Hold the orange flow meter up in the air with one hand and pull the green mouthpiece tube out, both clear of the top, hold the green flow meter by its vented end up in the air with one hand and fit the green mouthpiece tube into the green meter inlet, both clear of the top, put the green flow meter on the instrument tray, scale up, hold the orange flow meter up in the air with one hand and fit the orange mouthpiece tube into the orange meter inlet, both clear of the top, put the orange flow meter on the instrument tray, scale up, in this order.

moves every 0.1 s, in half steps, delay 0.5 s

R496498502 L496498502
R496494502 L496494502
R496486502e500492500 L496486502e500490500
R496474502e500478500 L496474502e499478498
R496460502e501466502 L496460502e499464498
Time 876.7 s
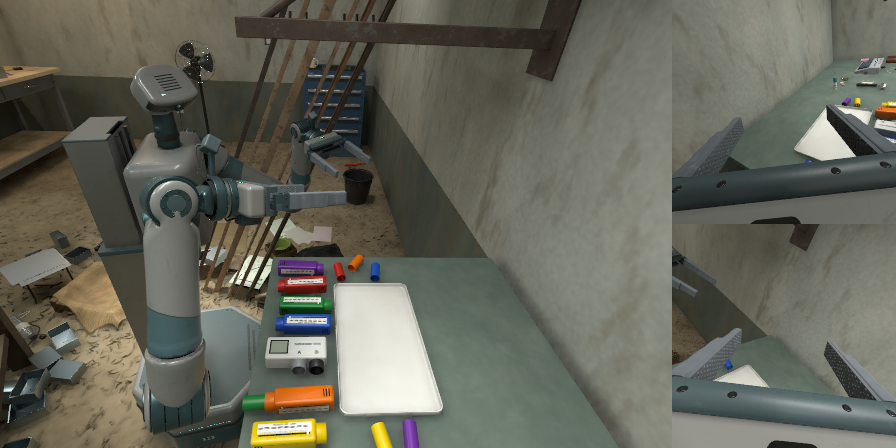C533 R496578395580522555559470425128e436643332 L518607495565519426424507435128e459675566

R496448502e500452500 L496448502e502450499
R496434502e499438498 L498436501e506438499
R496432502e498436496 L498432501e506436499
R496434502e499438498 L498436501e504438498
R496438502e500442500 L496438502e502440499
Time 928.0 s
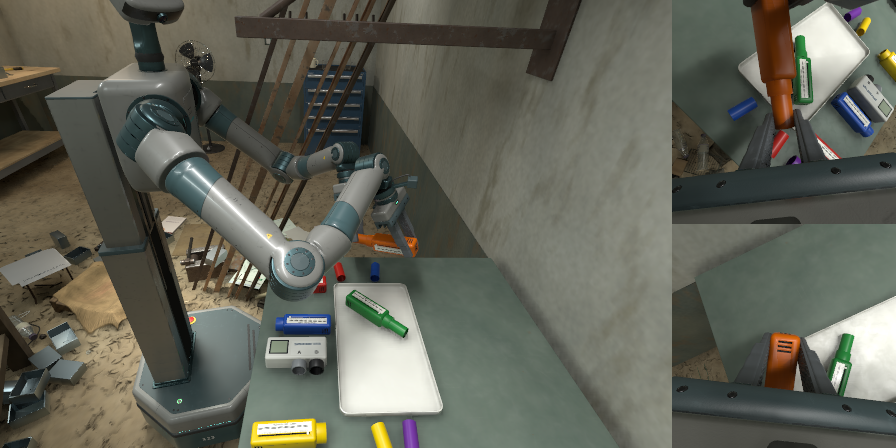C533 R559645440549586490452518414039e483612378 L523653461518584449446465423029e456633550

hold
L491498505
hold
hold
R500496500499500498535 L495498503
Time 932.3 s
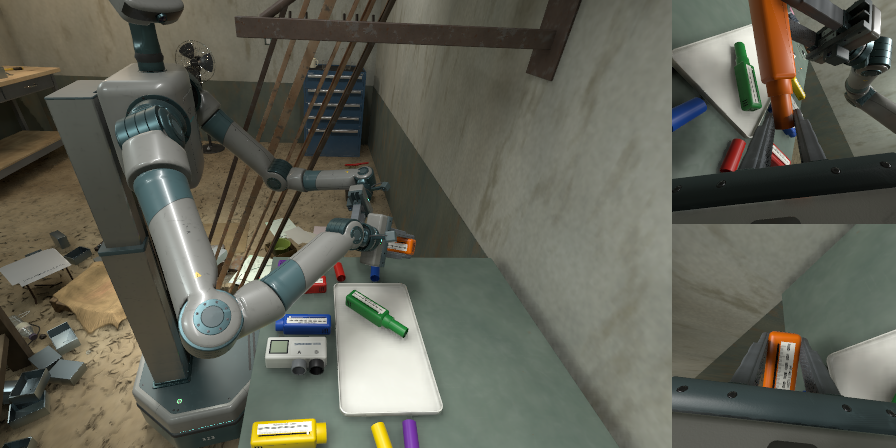C533 R558644443572549549484581443044e449619350 L520652461484533407463411474029e450640548

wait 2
L492496511
L489494522
L484492545
R496496500 L476488565
R495500491496502502500 L473486588e479516553
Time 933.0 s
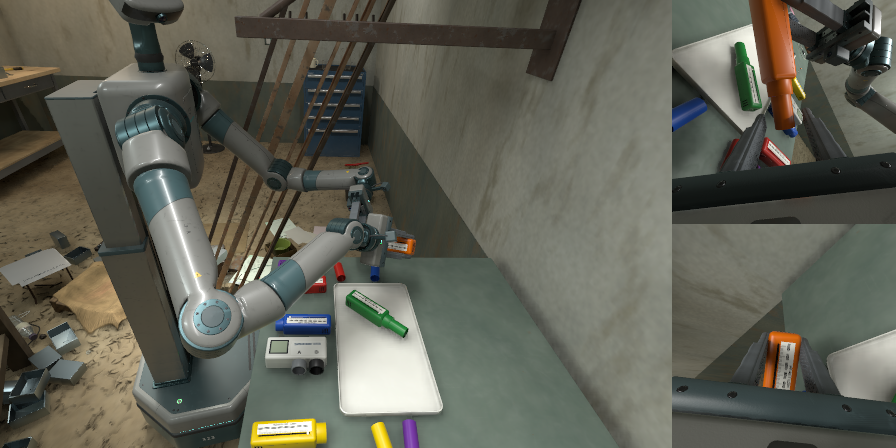C533 R558644443572549549484581443044e449619350 L520652461484533407464410474056e450640547

R494504476492502507500 L469482601e475516559
R493514449487506514500 L470482605e478512560
R490522423482510521500 L476484597
R487530400477512529500 L482488576
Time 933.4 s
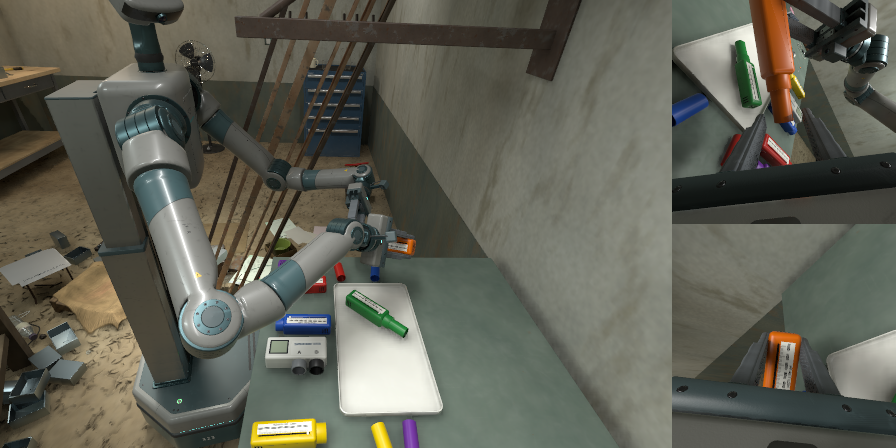C533 R558644443572549549484581443044e449619350 L518651466484533407464411474056e448641552

R485534385472514533500 L488490554
R485536376471516534500 L492494532
R483538373469516535500
R482536371469516535500e511448483
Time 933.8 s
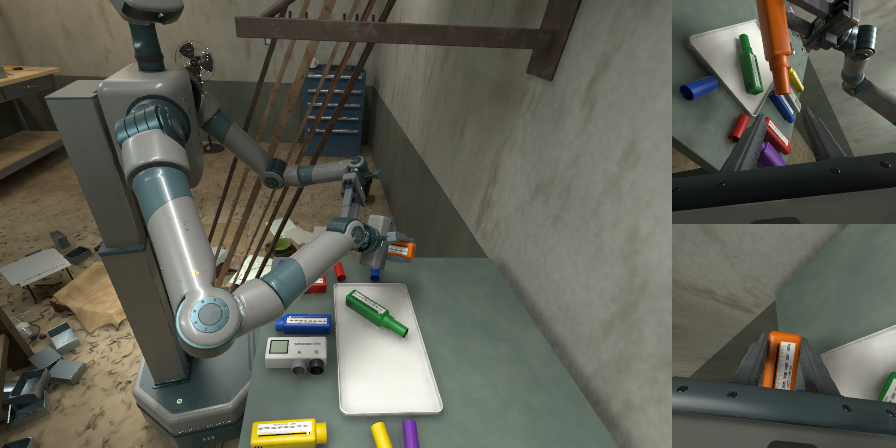C533 R557646436570555544478576439044e449615347 L514649482484534407463411474056e443644561

R481534369469516535500e511456487
R479534370469516535500
R479532370470516537500
R479532370470516537500
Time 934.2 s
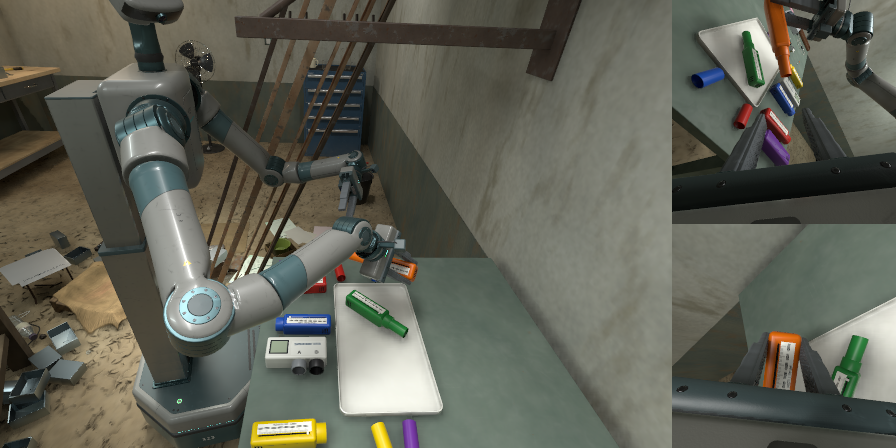C533 R555652418562573529461561431044e449605342 L513648489484533407463411474056e442644566

R480532372469516535500
R480540383469516535500
R480550397470516532500
R482570425473514530500
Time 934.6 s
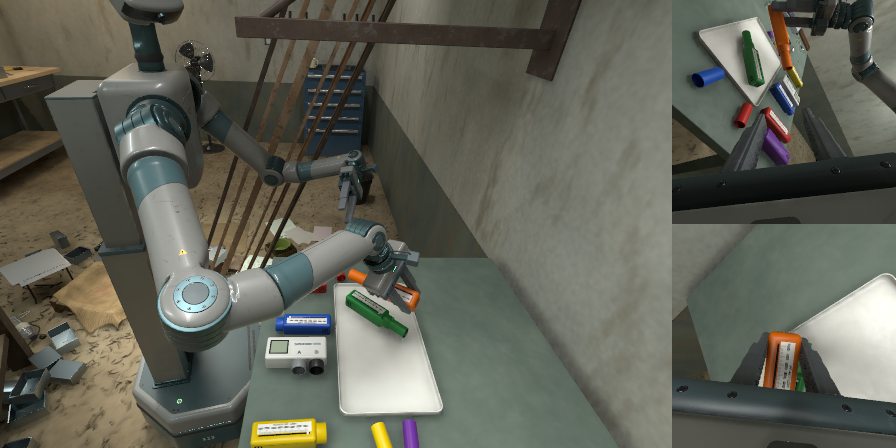C533 R553658397548587511445540427044e450599340 L513648489484533407464410474056e442644566

R487588450477512524500
R490598473484508518500
R494594489489506508500
R495576498
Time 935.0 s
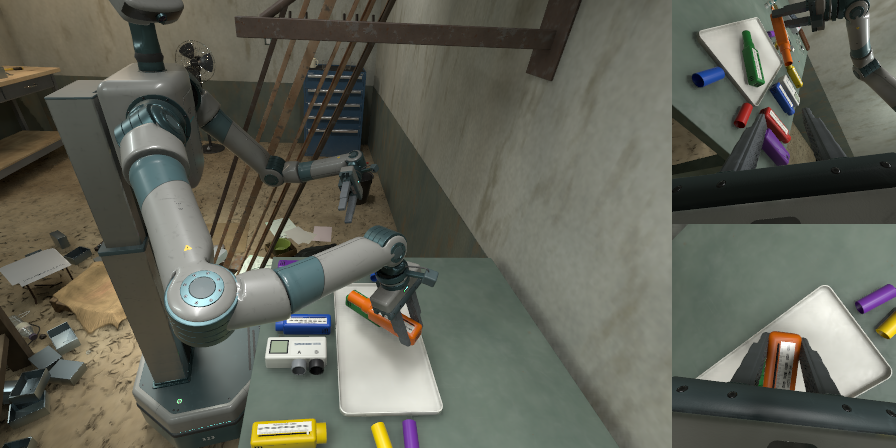C533 R550665377531595493433516427044e454598342 L513648489484533407464410474056e442644566

R496556502
R496534500
R496520502
hold
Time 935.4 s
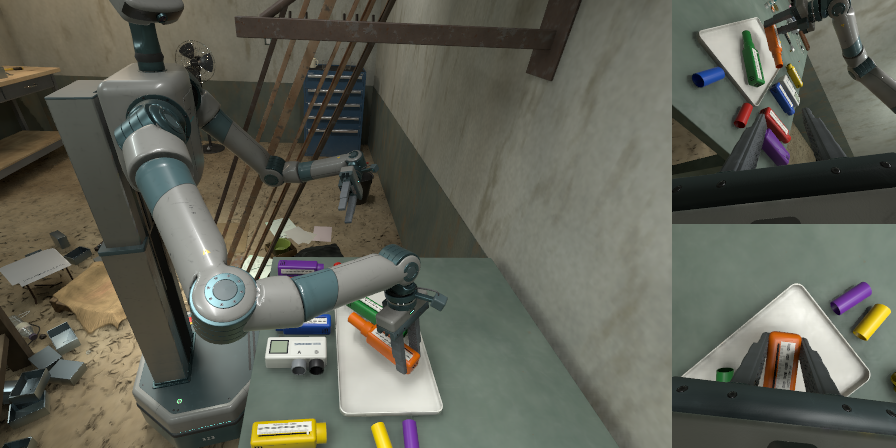C533 R548679370519597482428501430044e458605348 L513648489484533407464410474056e442644566

hold
hold
hold
hold
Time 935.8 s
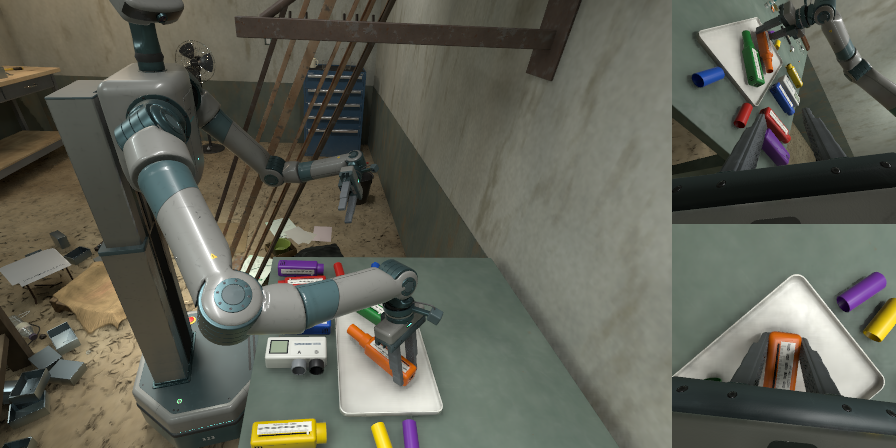C533 R548687370518596481428500431044e458608350 L513648489484533407464410474056e442644566

L500498500
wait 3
R498500501501500502522
hold
hold
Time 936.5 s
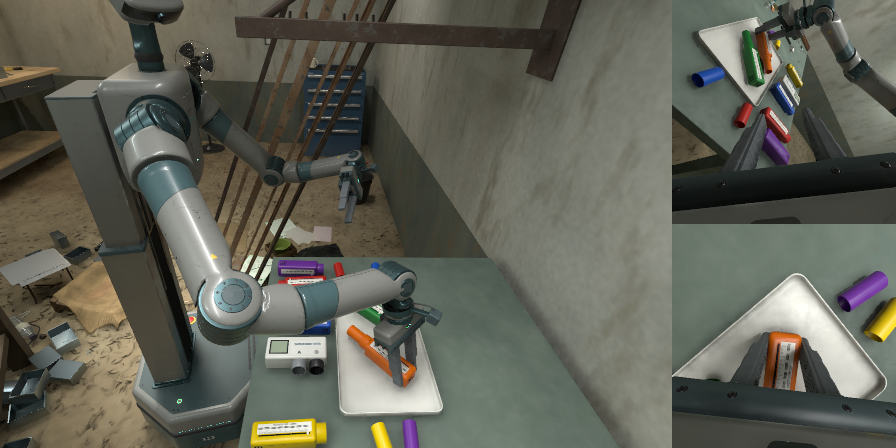C533 R548687370519596480428500431044e458609350 L513648489484533407464410474056e442644566

hold
hold
hold
hold
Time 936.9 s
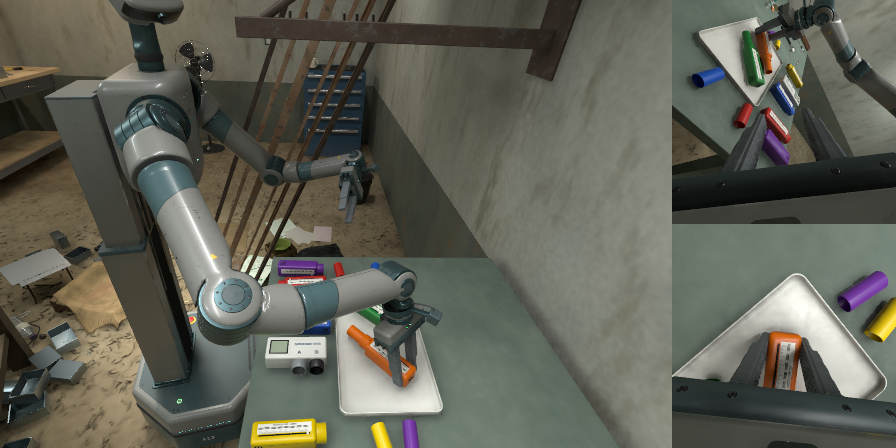C533 R548688370518596481428500431066e458609350 L513648489484533407464410474056e442644566

hold
R496486505
R492472507
R488446511
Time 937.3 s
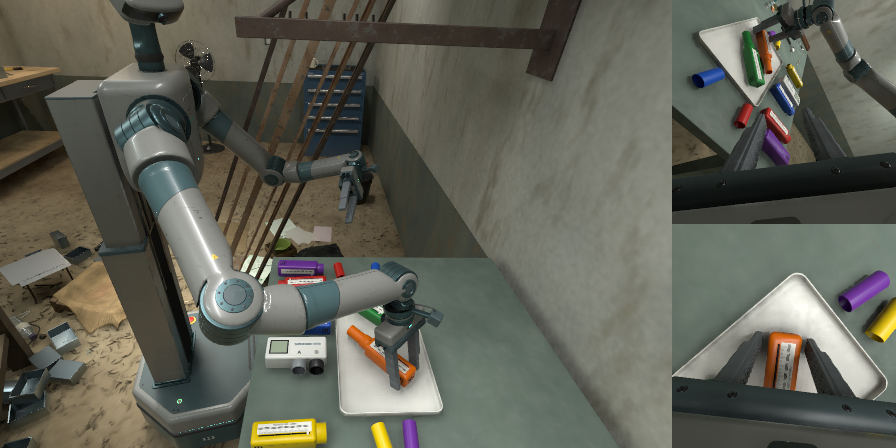C533 R548688370518597481428500431066e459609350 L513648489484533407464410474056e442644566

R482424512
R473400513
R464388506
R458390498
R454398491
R459420488
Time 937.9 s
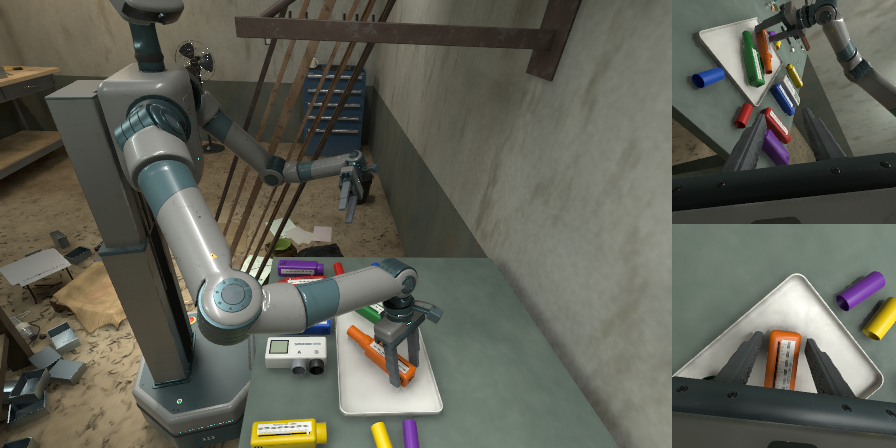C533 R547683371518596481428500431066e458606349 L513648489484533407464410474056e442644566

R468442488
R480466493
hold
hold
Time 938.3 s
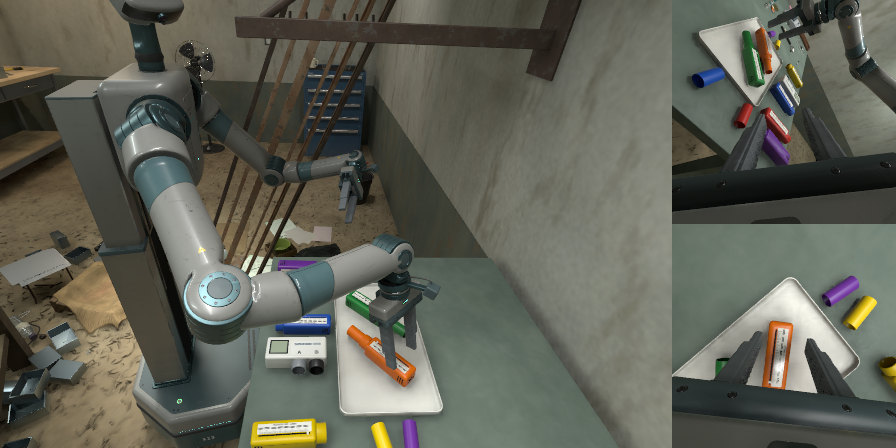C533 R542667372518596481428500431066e455598343 L513648489484533407464410474056e442644566

hold
hold
hold
hold
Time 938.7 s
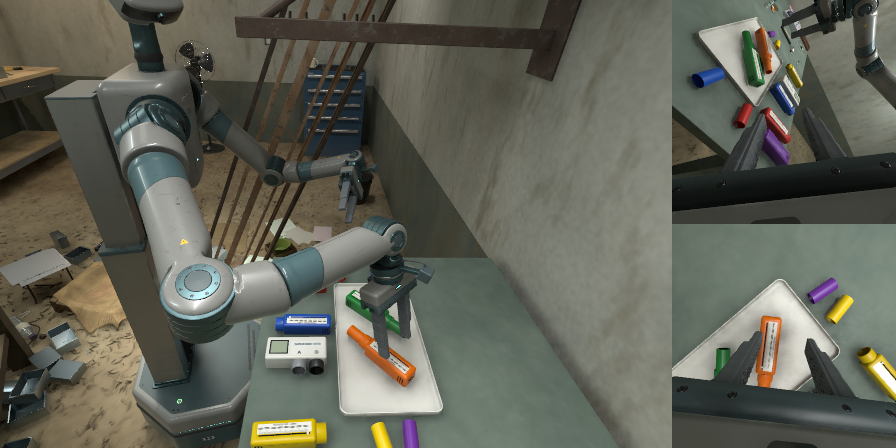C533 R538658370518596481428500431066e452593340 L513648489484533407464410474056e442644566

hold
hold
hold
hold
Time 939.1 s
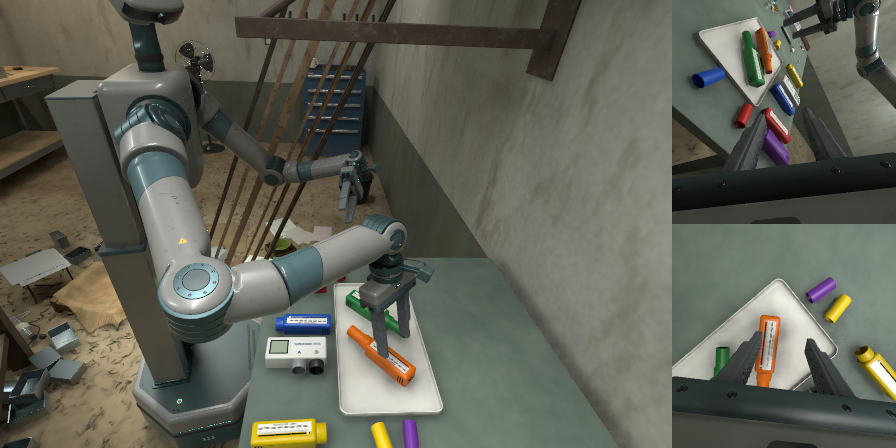C533 R538658370518597481428500431066e452593339 L513648489484533407464410474056e442644566

hold
hold
hold
hold
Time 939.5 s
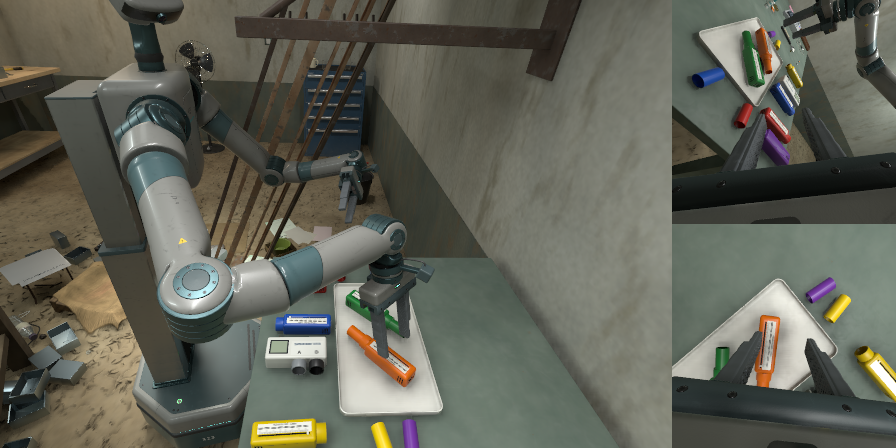C533 R538658370518597481428500431066e452593339 L513648489484533407464410474056e442644566

done
